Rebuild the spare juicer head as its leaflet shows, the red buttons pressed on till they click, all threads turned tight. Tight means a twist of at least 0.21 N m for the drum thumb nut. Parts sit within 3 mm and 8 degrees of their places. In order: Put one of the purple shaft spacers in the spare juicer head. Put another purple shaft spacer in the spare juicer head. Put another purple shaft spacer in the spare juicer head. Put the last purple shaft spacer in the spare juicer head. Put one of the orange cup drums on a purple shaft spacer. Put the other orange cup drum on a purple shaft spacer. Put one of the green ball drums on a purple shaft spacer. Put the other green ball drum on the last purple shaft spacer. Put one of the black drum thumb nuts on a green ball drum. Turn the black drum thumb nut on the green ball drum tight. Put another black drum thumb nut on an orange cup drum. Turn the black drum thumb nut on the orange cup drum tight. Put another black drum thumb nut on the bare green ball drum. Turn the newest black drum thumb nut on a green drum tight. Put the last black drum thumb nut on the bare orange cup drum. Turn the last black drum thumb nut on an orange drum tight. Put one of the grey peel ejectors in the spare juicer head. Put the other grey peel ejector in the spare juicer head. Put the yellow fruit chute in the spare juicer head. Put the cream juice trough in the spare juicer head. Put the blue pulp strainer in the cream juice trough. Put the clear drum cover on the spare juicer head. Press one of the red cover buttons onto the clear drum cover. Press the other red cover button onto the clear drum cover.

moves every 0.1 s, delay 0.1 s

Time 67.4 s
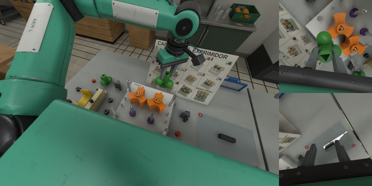C557 R639582292500600500566500425047e660543203 L532582326499600500406499466035e442522350

L498499499
R497498500 L497499499
hold
hold
hold
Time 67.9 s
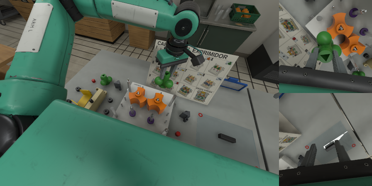C557 R639582293500600500566500425047e660543203 L531582326499600500406499466035e442522350

hold
B493500500
B480501500
B465501501
R496496494 L496496494501500499500 B453501501
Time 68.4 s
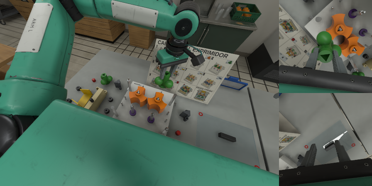C558 R639582292500600499566500425047e658543198 L531583325499600500406499466035e440521345

L497497496 B445502500
B443502500
B447502501
B455501501
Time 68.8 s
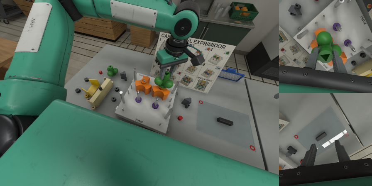C557 R639581293500600500566500425047e659543201 L531582326500600501406500466035e441522348

B466501500
B480501500
hold
hold
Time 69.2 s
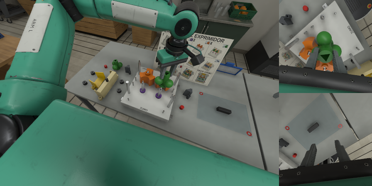C557 R639582294500600500566500425047e660543205 L531582327500600501406500466035e442522351

hold
hold
hold
hold
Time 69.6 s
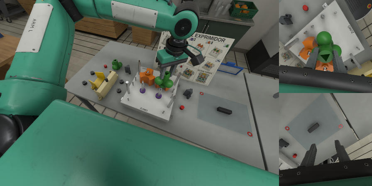C557 R639582293500600500566500425047e660543203 L531582326500600501406500466035e441522350

hold
hold
hold
hold
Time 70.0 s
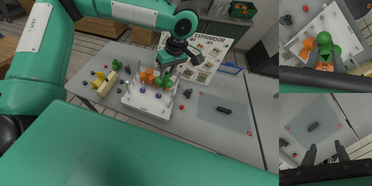C557 R639582293500600500566500425047e660543203 L531582326500600501406500466035e442522350

L498505500
L498511502
L498514503500500499500
L498513502
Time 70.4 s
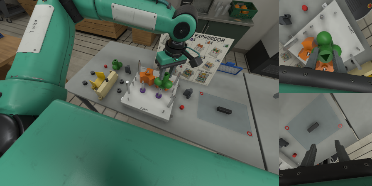C557 R639582293500600500566500425047e660543203 L531586327500600501406500466035e441524351

L498513501
L498514500
L498522499
L499530499e504515504
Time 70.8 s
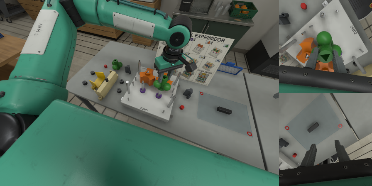C557 R639582293500600500566500425047e660543203 L531592328500600501406501466035e441529352

L499536499e505517504
L499538499e505519504
L498531499
L498520499
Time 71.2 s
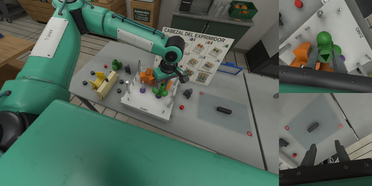C557 R639582293500600500566500425047e660543203 L531608327500600501406500466035e443536353

L499509498
L499502499
hold
hold
R496501503500504500500 L499500499500500500514
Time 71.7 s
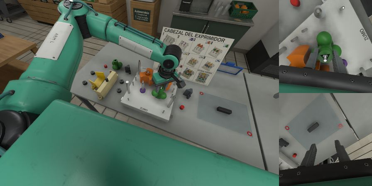C557 R639582293500600500566500425047e660543203 L531612328500600501406501466035e444538354

R493504508500509500500
R489507513500514500500
R487510518500518500503 L499498499
R485512520500521499500 L499490499
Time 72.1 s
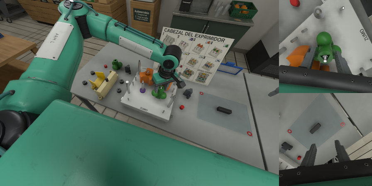C557 R636584297500600500554500416047e660541209 L531612327500600501406500466049e444538354

R484512521500522499507 L497480501
R483512521501522500500 L489472506
R483512521501522500503e498491526 L478470512
R483512522501522500500 L468477519
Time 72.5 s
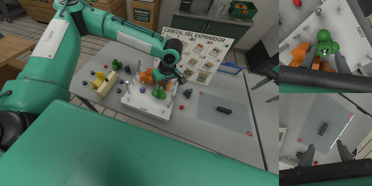C557 R629590306500600500523500403059e660538220 L528603329500600501406501466049e437533353

R483512522500523500500 L460486526e454496494
R485512520500522500500 L458494529e454499492
R486511519501520500500 L458498530e454504491
R489508514501515500500 L458502531e457508490
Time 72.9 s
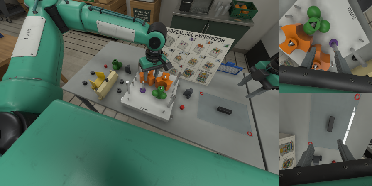C557 R623596316500600500489500401059e659536231 L512598341501600501406501466049e417532349

R492505509500510500500 L459504532500500500506e461510489
R495502504500505500500 L460505532e464511488
R498500501 L461506533501500500506e467509487
L462507535e473509488
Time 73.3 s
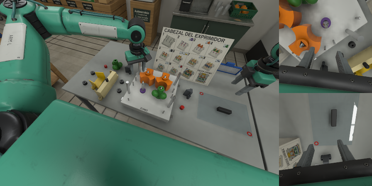C557 R621599319500600500477500403059e658536234 L494601355501600500406501466060e400537343

L464507535500500501504e478509490
L465508536e481508491
L466510537e482508491
L466511537e487508493
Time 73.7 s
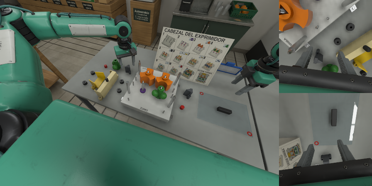C557 R621599320500600500477500403059e658536234 L478604371500600500406500466064e390540339

L467511537
L469511539
L471512539
L473513537
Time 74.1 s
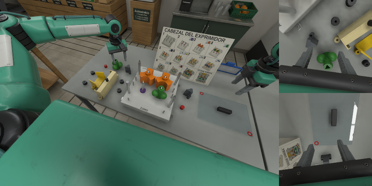C557 R621598320500600500477500403059e658535234 L464609388500600500406500466064e387544337

L475513534e505505504
L481513526
L488510518
L495505508
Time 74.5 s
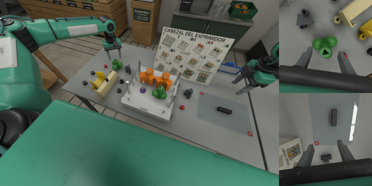C557 R621598320500600500477500403059e658535234 L455615401500600500406500466064e388546338

L499500501
L500499499
hold
hold
hold
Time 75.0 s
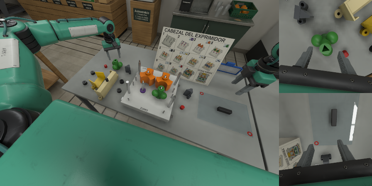C557 R621598320500600500477500403059e658535234 L454616403500600500406500466064e388546338

L501499498
R501500498
hold
L500499499
hold
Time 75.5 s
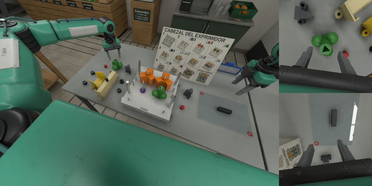C557 R621598319500600500477500403059e658536234 L454616403500600500406500466064e388546338

hold
L500505499
L500511499
L499516499
L499517499
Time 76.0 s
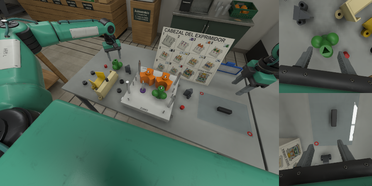C557 R621598319500600500477500403059e658535234 L454620403500600500406500466064e388548338

L500514499
L500509499
hold
hold
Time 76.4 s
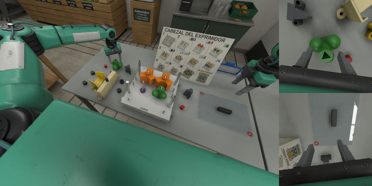C557 R621598319500600500477500403059e658535234 L454625402500600500406500466064e389550339

L500499499501500500460
L500500499500500500460
L499500499500500500460
L499500499500500500465
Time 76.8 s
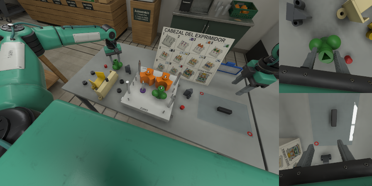C557 R621598319500600500477500403059e658536234 L454626403500600500406500466035e389550339

hold
hold
L500489499
L501478498e501489500
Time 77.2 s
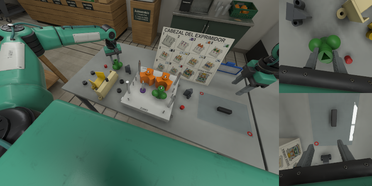C557 R621598319500600500477500403059e658535234 L454624402500600500406500466035e389550338

L505464493500497500500e500484499
L510455487500494500500e499484498
R500499498 L516454479500492500500e500483498
L521457473500489500500
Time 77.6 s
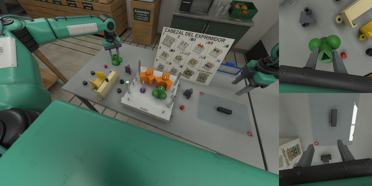C557 R621599319500600500477500403059e658536234 L458607397500600501409500459035e387543337

L525463468500486500500
L528469464500485500500
L530474461500484500500e508486503
L531477459499483500500e510486504
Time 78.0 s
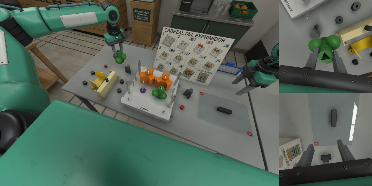C557 R621599319500600500477500403059e658536234 L470594383500600501420501440035e389537337

L532480458499482500500e514486506
L532484458500482500500e517487507
L533486457500482500500e520486508
L533489457499482499500e523488509
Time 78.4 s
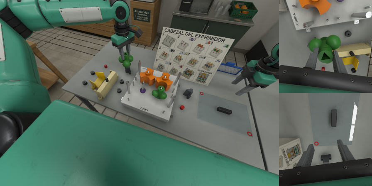C557 R621599319500600500477500403059e658536234 L484587365499600501439501421035e395530339

L534491457499481499500e525488510
L534494456500481500500e529485510
L532498457500482500500e532487510
L529502461499484500500e531490509
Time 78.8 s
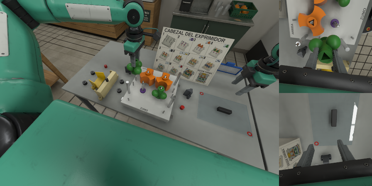C557 R621599319500600500477500403059e658536234 L499585346499600501464501407035e407524343

L522506470499488499500
L514509481500492499500
L506506490500496499500
hold
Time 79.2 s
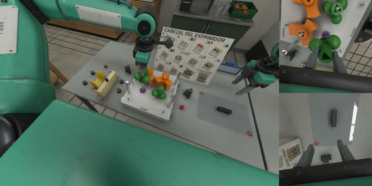C557 R621599319500600500477500403059e658536234 L506588337500600501476501403035e414523346

hold
L499499499500500500500
L499500500
L499503500
L499507500
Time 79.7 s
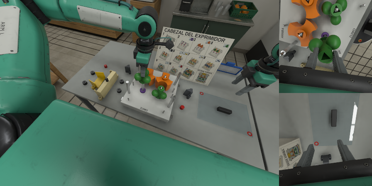C557 R621599319500600500477500403059e658536234 L506588337500600501476501403035e414523346

L498512500
L498517500
L499525499
L499531499e505513505
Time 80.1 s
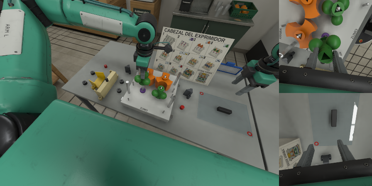C557 R621599319500600500477500403059e658536234 L506595338500600501476501403035e415527347

L499533499
L499532499
L499525498
L499516499
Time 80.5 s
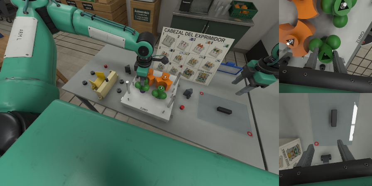C557 R621599319500600500477500403059e658536234 L506609338500600501476501403035e417534349

L499507499
hold
L499500499
hold
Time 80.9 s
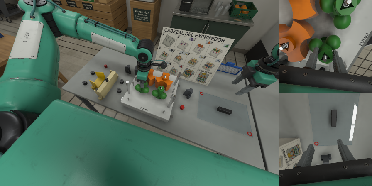C557 R621599319500600500477500403059e658536234 L506612338500600501476501403035e417535350

L499500499500500499514
hold
hold
hold
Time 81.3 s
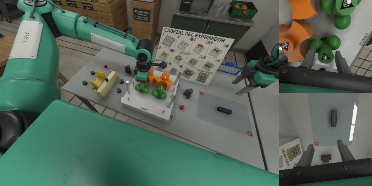C557 R621599319500600500477500403059e658536234 L506612338500600501476501403049e417535350

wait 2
L499498499
L499490499
L497481500500499500500
L491470502e489484493
L482464503500498500500
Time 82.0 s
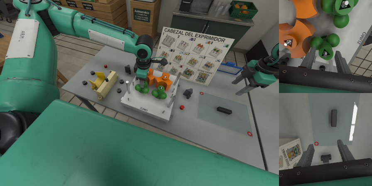C557 R621599319500600500477500403059e658536234 L505605338500600501477501403049e414531348

L468470506500495500500
L456480509500494501500
L451489511500493500500e453504478
L450495510500493500500e452506475
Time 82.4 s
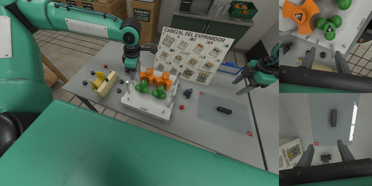C557 R621599319500600500477500403059e658536234 L488595342500600501486501401049e396529340

L449500510500493500500e453511472
L450504510500493501503e457515472
L449506511500493501500e460517470
L450507510500493501500e461517468
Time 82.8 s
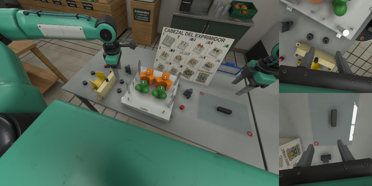C557 R621599319500600500477500403059e658536234 L466597347500600501496501400052e375535326

L450510510500493500500e466519467
L451511510500493500505e468519466
L452513510500493501500
L452514510501493501500
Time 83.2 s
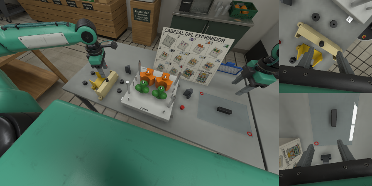C557 R621599320500600500477500403059e659536234 L445602351500600501507501400057e361544311

L452516510500493500500
L453517509500493500500
L454519510500493501500
L455520510501494501500
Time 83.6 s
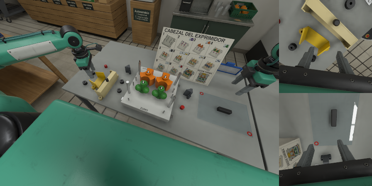C557 R621599320500600500477500403059e659536234 L424610356500600500517500402057e352552296

L456523509501494501500
L458526508500494500500
L463529507500495500500
L469530506500496501500
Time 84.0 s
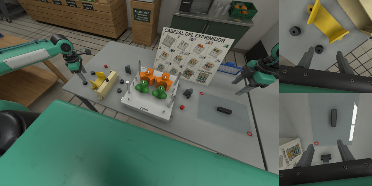C557 R621599320500600500477500403059e659536234 L406622360500600500526500403057e348555287

L480526504501497501500
L490520501501498500500
L497511499
hold
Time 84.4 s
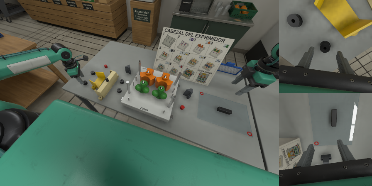C557 R621599320500600500477500403059e659536234 L400631361500600500529500404057e348556286

hold
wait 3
L500498500
hold
hold
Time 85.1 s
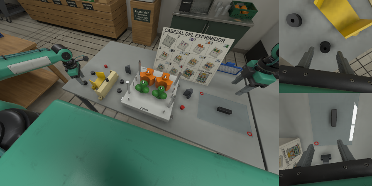C557 R621599320500600500477500403059e659536234 L400631361500600501529501404057e348556286

hold
L501503499500497500500
L501507499500495500500
L501512499500494500500
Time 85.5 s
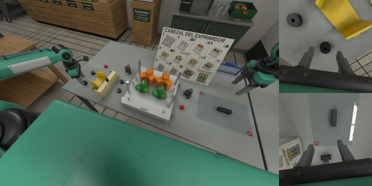C557 R621599320500600500477500403059e659536234 L400632361500600501532501405057e348555287

L501515499500493500500
L500514499
L500510499
L500505499
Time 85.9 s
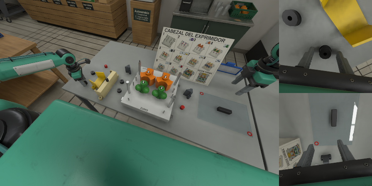C557 R621599320500600500477500403059e659536234 L400639361500600500538500407057e349555288

hold
hold
L500499499500500500460
L500499499500500500460
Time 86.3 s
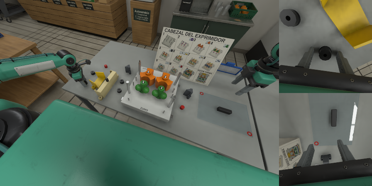C557 R621599320500600500477500403059e659536234 L400639361500600500538500407049e349555289

L500500499500500500460
L501500499500500500472
hold
hold
hold
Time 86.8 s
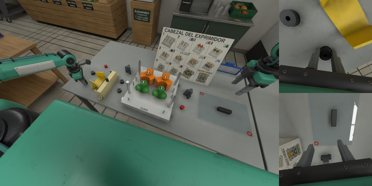C557 R621599320500600500477500403059e659536234 L400639361500600500538500407028e349555289

L500490499
L501479499500499500500
L505467498500497500500
L511458497500495500500
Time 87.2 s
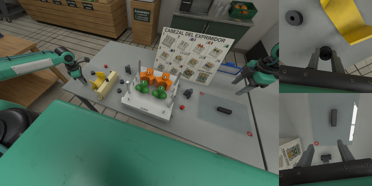C557 R621599320500600500477500403059e659536234 L401631361500600500540500408028e349555287

L519456495500491500500
L527458493500487500500
L534462492500483500500
L539466491499481500500
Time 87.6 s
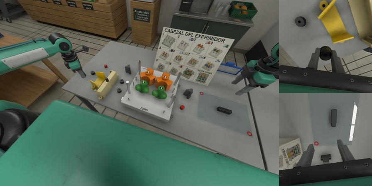C557 R621599320500600500477500403059e659536234 L412613359500600501556501417028e349554290

Re499500501 L543471490499480500500e511488527
L545475489500478500500e514483529
L547478488500477500500e515482531
L548482487499477499500e520482534
